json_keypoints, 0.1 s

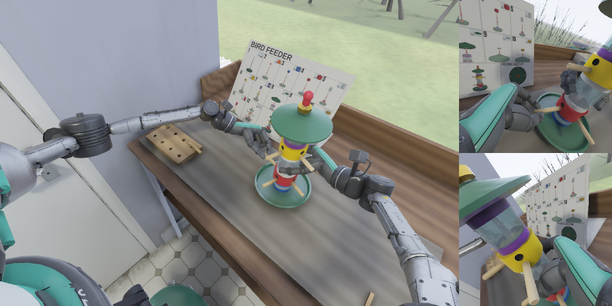R 581 -2 1074, -45 80 -40, 87 49 0, 44, tips 16 15 125, 24 72 125, 7 76 124, -10 43 56, -22 42 50. L 606 84 1014, -22 -77 -60, -97 26 3, 0, tips 21 -43 124, 20 -64 126, 6 -44 74, -10 -40 67, -21 -39 60. Base. Camera 200 -159 1538, 48 47 -74, 69 -73 -1
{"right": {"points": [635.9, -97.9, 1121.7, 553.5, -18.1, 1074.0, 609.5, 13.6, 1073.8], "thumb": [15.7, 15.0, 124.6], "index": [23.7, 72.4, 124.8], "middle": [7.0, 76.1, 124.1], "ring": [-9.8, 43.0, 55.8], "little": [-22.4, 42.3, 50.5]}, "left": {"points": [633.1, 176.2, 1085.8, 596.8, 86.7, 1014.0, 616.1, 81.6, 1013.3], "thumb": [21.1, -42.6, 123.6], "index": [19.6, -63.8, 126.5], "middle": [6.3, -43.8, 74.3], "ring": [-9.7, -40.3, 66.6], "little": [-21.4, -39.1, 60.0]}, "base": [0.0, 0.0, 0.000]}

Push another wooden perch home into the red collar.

{"right": {"points": [636.0, -97.7, 1121.3, 560.3, -14.0, 1073.7, 603.0, 10.1, 1073.5], "thumb": [15.4, 34.0, 121.6], "index": [22.9, 64.4, 123.0], "middle": [6.4, 67.1, 121.4], "ring": [-9.9, 42.3, 56.5], "little": [-22.1, 42.3, 50.5]}, "left": {"points": [633.7, 175.5, 1086.1, 597.0, 86.4, 1013.9, 616.3, 81.2, 1013.2], "thumb": [21.2, -45.1, 122.8], "index": [19.6, -60.2, 125.6], "middle": [6.3, -43.8, 73.6], "ring": [-9.7, -40.4, 66.7], "little": [-20.4, -39.1, 59.3]}}
